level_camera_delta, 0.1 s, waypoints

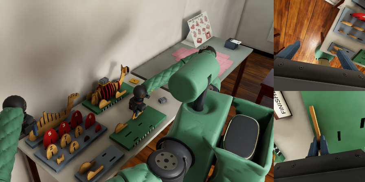R 42 1227 1389, -9 99 7, 77 12 -62, 7. L -464 913 824, 0 100 0, 47 0 88, 110. Base. Camera 1296, 2 59 80, 100 -4 0

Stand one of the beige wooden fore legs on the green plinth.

R500506501495500494493 L501500500500500500500 B500500500
